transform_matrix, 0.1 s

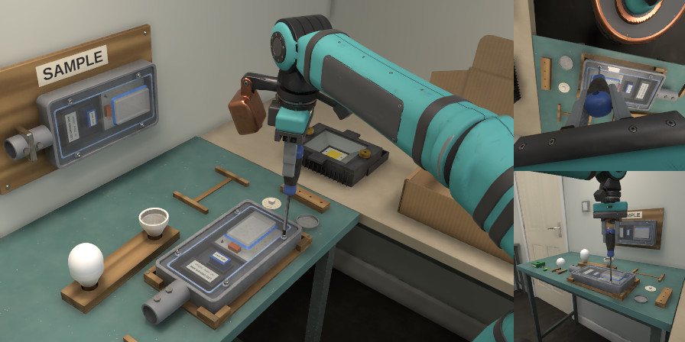R 424 -21 215, 0 0 -100, -72 70 0, 31. Camera -264 468 751, 71 -43 -55, -49 -87 5
matrix: -0.696 -0.718 -0.002 0.424 -0.718 0.696 -0.002 -0.021 0.003 0.000 -1.000 0.215; gripper: 0.031

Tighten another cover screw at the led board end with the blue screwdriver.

matrix: -0.989 -0.150 -0.004 0.424 -0.150 0.989 0.000 -0.020 0.004 0.000 -1.000 0.213; gripper: 0.022
